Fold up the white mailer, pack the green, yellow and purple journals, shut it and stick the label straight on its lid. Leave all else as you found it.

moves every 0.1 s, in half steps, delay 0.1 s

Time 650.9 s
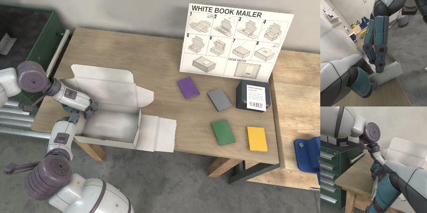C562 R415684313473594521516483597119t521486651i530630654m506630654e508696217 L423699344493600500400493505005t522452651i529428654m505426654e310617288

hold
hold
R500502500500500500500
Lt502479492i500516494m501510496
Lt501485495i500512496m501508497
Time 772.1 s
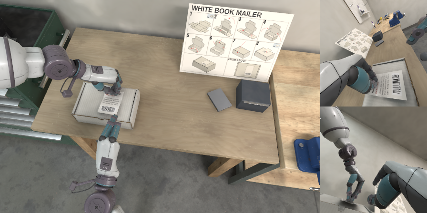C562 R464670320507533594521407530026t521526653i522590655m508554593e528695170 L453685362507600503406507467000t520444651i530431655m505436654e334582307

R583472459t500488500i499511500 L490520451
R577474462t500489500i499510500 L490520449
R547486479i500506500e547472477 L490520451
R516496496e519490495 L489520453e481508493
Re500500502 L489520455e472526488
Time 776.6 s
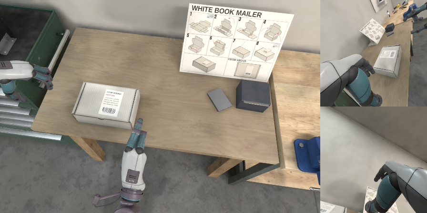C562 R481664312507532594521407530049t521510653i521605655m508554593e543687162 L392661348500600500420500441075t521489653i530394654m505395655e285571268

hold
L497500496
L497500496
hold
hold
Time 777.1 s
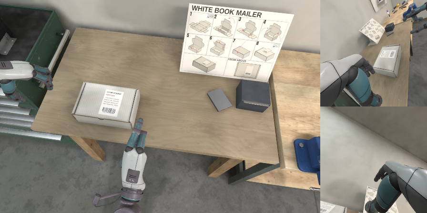C562 R481664312507532594521407530049t521510653i521605655m508554593e543687162 L392661348500600500419500441075t521489653i530394654m505395655e285571268

hold
hold
hold
hold
hold
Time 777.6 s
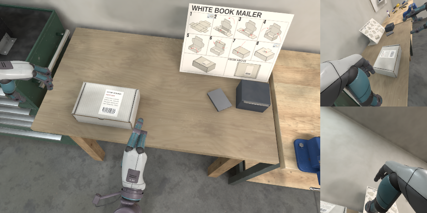C562 R481664312507532594521407530049t521510653i521605655m508554593e543687162 L392661348500600500419500441075t521489653i530394654m505395655e285571268

hold
hold
hold
hold
hold
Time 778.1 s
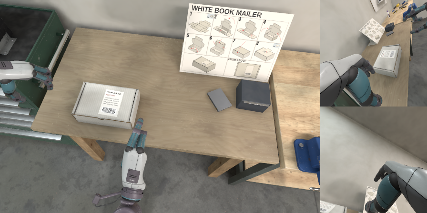C562 R481664312507532594521407530049t521510653i521605655m508554593e543687162 L392662348500600500419500441075t521489653i530394654m505395655e285571268

done
